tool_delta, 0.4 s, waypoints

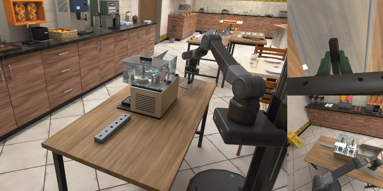R 425 643 1726, 0 100 0, -79 0 62, 17. Base. Camera 714, 2 42 91, 100 -4 0

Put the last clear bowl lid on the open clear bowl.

R507503340500500495483 B500500500
